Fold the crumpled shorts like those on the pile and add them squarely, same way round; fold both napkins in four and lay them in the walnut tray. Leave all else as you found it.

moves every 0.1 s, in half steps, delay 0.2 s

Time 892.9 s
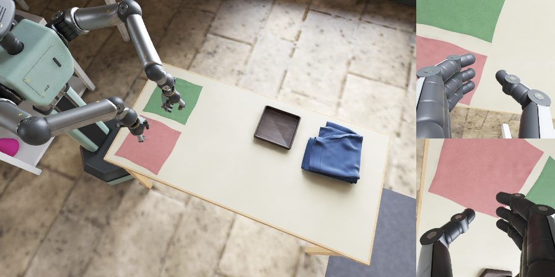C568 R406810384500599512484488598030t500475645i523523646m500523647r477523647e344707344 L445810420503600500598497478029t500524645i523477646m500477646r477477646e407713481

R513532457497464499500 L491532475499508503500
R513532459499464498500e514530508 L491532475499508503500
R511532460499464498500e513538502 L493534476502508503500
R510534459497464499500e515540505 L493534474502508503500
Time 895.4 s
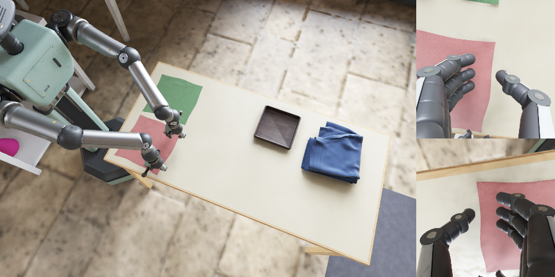C568 R418850354494600503410493542030t500475645i523523646m500523647r477523647e354744353 L441850399494600503590507458029t500524645i523477646m500477646r477477646e400745449

R494516501e506532517 L491516505
R493514504 L493516504
hold
R494500501 L495500503
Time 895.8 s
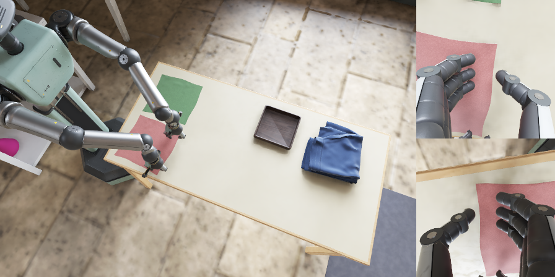C568 R418853354494600503410493542030t500475645i523523646m500523647r477523647e354747354 L441853400494600503590507458029t500524645i523477646m500477646r477477646e400747449

hold
hold
R496498500
hold
R496500500 L497500502
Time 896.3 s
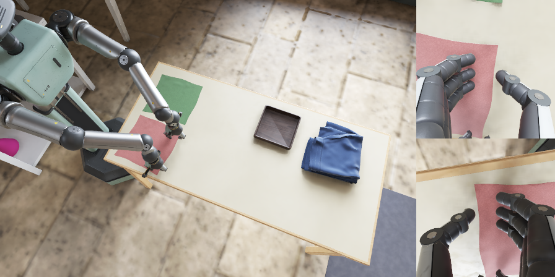C568 R418854354494600503410493542030t500475645i523523646m500523647r477523647e354748354 L441854400494600503590507458029t500524645i523477646m500477646r477477646e400748449

R494502501 L495502503
R494504501 L495504503
R494504501 L495504503
R494504501 L495504503
R496504500 L495504503
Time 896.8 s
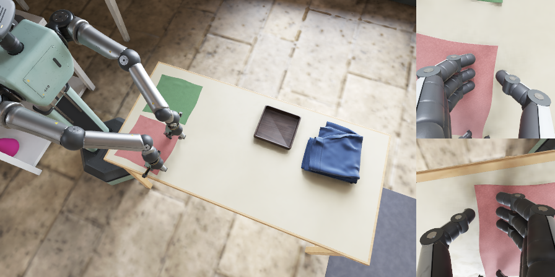C568 R418855354494600503410493542030t500475645i523523646m500523647r477523647e354748354 L441855400494600503590507458029t500524645i523477646m500477646r477477646e399748448

R496504500 L495504503
R495504503 L496506505
R495504503 L498506504
R494504501 L495506503
